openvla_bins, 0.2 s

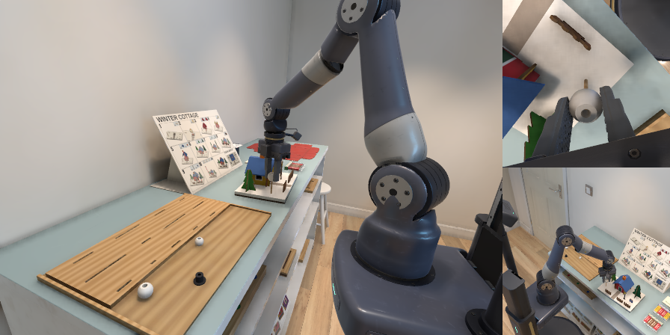R 71 30 829, -3 95 30, 61 26 -75, 30. Base. Camera 356, 3 -95 -30

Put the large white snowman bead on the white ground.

128 142 132 128 128 128 0 128 128 128
